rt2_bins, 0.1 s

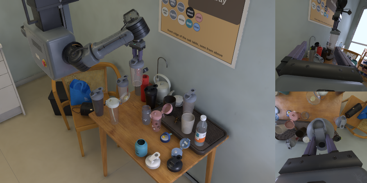R 463 -186 449, 0 0 -100, -22 98 0, 34. L 311 148 354, 70 -69 17, -70 -71 0, 94. Base. Camera -509 -1425 1410, 48 62 -62, 78 -63 -2

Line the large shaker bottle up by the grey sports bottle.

0 128 128 128 128 128 128 254 128 128 128 128 128 128 0 109 125 135
